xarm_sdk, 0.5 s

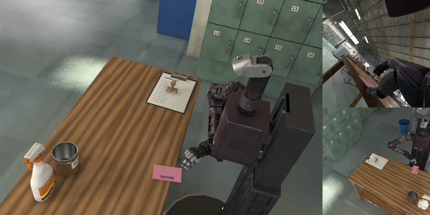R 201 12 788, 46 67 -58, 30 50 81, 38, tips 13 16 104, 20 65 105, 5 66 105, -8 34 55, -18 33 50. Camera 200 875 1901, 13 -73 -68, -96 -27 11
arm.set_servo_cartesian([200.7, 11.8, 787.7, 125.7, 2.0, 146.6])
arm.set_gripper_position(396)
arm.move_thumb(12.8, 15.5, 104.3)
arm.move_index(19.8, 65.4, 105.3)
arm.move_middle(5.0, 66.0, 105.1)
arm.move_ring(-8.2, 33.8, 55.1)
arm.move_little(-18.1, 32.5, 49.6)

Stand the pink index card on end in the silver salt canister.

arm.set_servo_cartesian([215.2, 41.1, 762.7, 115.2, -0.2, 139.7])
arm.set_gripper_position(448)
arm.move_thumb(12.6, 11.6, 104.2)
arm.move_index(19.8, 66.4, 105.2)
arm.move_middle(5.0, 67.0, 105.1)
arm.move_ring(-8.2, 33.7, 55.4)
arm.move_little(-17.9, 32.5, 49.8)
